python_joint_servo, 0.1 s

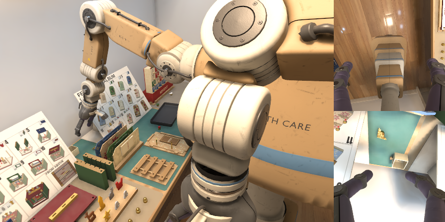R joints -9 118 -79 102 4 -10 76, 91 -751 140, 11 -42 -90, 95 32 -3, 57, tips 0 -37 146, 0 36 147. L joints 125 -13 -102 76 -78 37 -90, 347 -12 336, 0 0 -100, 0 -100 0, 126, tips 0 75 146, 0 -74 147. Torso joints 579. Base. Camera 518 56 679, -68 -54 -49, -60 80 -5
right.servo_j([-0.153, 2.066, -1.377, 1.786, 0.069, -0.178, 1.326])
right.gripper.move(0.057)
right.move_thumb(0.000, -0.037, 0.146)
right.move_index(0.000, 0.036, 0.147)
left.servo_j([2.179, -0.235, -1.785, 1.332, -1.359, 0.648, -1.568])
left.gripper.move(0.126)
left.move_thumb(0.000, 0.075, 0.146)
left.move_index(0.000, -0.074, 0.147)
torso.move(0.579)
base.move(0.000, 0.000, 0.000)

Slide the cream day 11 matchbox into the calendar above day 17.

right.servo_j([-0.179, 1.948, -1.185, 1.533, -0.133, -0.023, 1.428])
right.move_thumb(0.000, -0.038, 0.146)
